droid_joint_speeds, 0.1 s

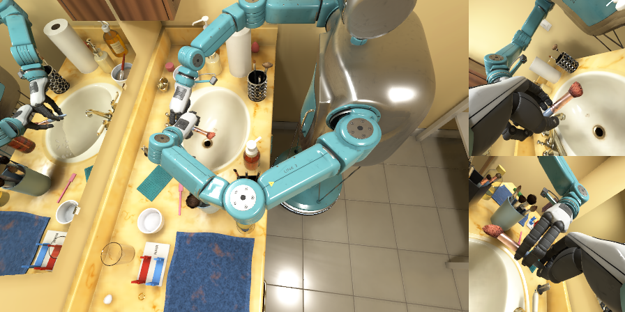R joints 99 5 -95 63 109 -33 -33, 593 130 171, 23 23 -95, 18 95 27, 5, tips 15 36 125, 22 57 126, 5 57 125. L joints 94 43 -90 74 141 -65 -92, 546 144 159, 14 -34 -93, 26 92 -30, 25, tips 15 -27 124, 21 -67 125, 4 -67 125. Torso joints 291. Base. Camera 274 541 859, 14 -40 -91, -98 -15 -8

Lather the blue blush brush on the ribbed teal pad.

[0.00, 0.00, 0.00, 0.00, 0.00, 0.00, 0.00, 1.00, 0.000, 0.000, 0.000, 0.000, 0.000, 0.000, 0.000, 0.000, 0.000, 0.00, 0.00, 0.00, 0.00, 0.00, 0.00, 0.00, 0.75, -0.001, -0.015, -0.001, 0.000, 0.019, 0.002, 0.000, 0.021, 0.005, 0.000, 0.000, 0.000, 0.00]
